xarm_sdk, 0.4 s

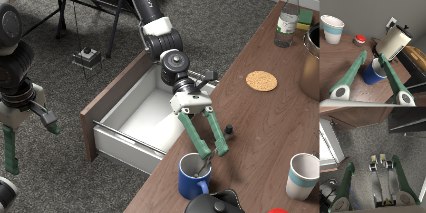R 429 61 381, 0 0 -100, 0 -100 0, 124. L 779 294 347, 76 -59 -28, -49 -80 34, 40. Camera 998 -371 1153, -35 63 -69, 87 50 2
right.set_servo_cartesian([429.2, 61.1, 381.1, -180.0, 0.1, 0.0])
right.set_gripper_position(850)
left.set_servo_cartesian([779.3, 294.4, 346.9, 129.7, -63.6, 15.4])
left.set_gripper_position(274)

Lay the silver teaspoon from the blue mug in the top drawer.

right.set_servo_cartesian([429.0, 61.4, 381.3, -180.0, 0.1, 0.0])
left.set_servo_cartesian([778.8, 294.1, 347.0, 129.7, -63.7, 15.5])
left.set_gripper_position(0)
